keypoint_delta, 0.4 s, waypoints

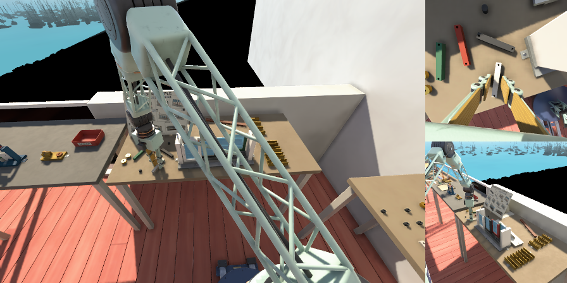R -324 753 601, 0 100 0, 91 0 -41, 32. Base. Camera 782, 0 69 72, 100 0 0

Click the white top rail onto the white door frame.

R500505500500500500500500500
